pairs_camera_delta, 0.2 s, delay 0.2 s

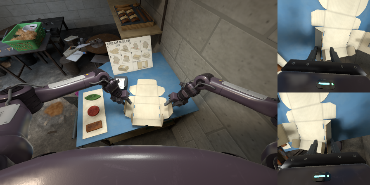R 212 87 714, -37 50 78, 93 24 28, 42. L -83 75 722, 37 53 76, 93 -17 -33, 42. Base. Head 0 56. Camera 764, 0 -56 -83

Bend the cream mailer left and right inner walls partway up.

R: position x=+66 y=+24 z=+28 rotation rx=+0.0 ry=+3.8 rz=-2.7 grip=-1 | L: position x=-67 y=+19 z=+32 rotation rx=+0.4 ry=-3.9 rz=+2.7 grip=-1 | base forward=+0 left=+0 turn_left=+0.0 | head pan=-0.1 tilt=+0.0
